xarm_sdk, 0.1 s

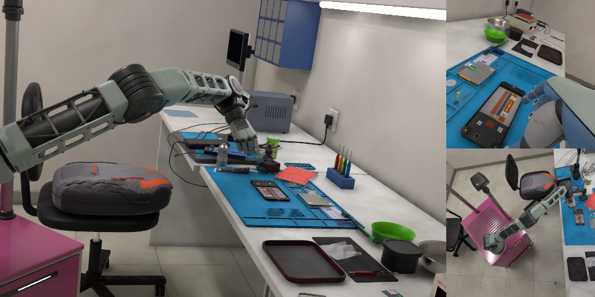R 598 701 92, 27 26 -93, 72 -70 2, 48, tips 12 -2 104, 12 82 105, 6 37 63, -8 34 55, -18 33 50. Camera 1318 -752 521, -48 84 -25, 85 52 13
arm.set_servo_cartesian([598.4, 700.7, 91.5, 178.9, -21.9, 46.2])
arm.set_gripper_position(510)
arm.move_thumb(12.4, -1.7, 104.4)
arm.move_index(12.2, 81.8, 105.2)
arm.move_middle(5.5, 36.7, 62.7)
arm.move_ring(-8.5, 33.9, 55.4)
arm.move_little(-17.9, 32.6, 49.6)

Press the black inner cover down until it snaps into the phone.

arm.set_servo_cartesian([587.6, 677.4, 107.7, 179.0, -21.6, 46.0])
arm.set_gripper_position(508)
arm.move_thumb(12.4, -0.9, 104.5)
arm.move_index(12.6, 81.2, 105.1)
arm.move_middle(5.5, 36.9, 62.2)
arm.move_ring(-8.6, 34.1, 55.2)
arm.move_little(-17.2, 32.3, 49.1)
